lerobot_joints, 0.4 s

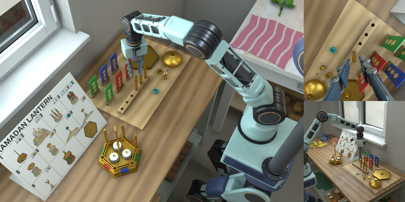R joints -21 42 -36 84 26 63 20, 593 -22 170, 0 0 -100, 65 76 0, 29. Torso joints 343. Base. Camera 70 757 1242, 29 -51 -81, -87 -50 1
{"j1.pos": -20.7, "j2.pos": 42.4, "j3.pos": -35.6, "j4.pos": 83.7, "j5.pos": 26.4, "j6.pos": 62.5, "j7.pos": 20.4, "grip.pos": 21, "t1.pos": 343.2, "forward.pos": 0.0, "left.pos": 0.0, "turn_left.pos": 0.0}

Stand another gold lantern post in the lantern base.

{"j1.pos": -19.7, "j2.pos": 43.4, "j3.pos": -35.2, "j4.pos": 83.3, "j5.pos": 26.8, "j6.pos": 61.6, "j7.pos": 19.7, "grip.pos": 21, "t1.pos": 343.2, "forward.pos": 0.0, "left.pos": 0.1, "turn_left.pos": 0.0}
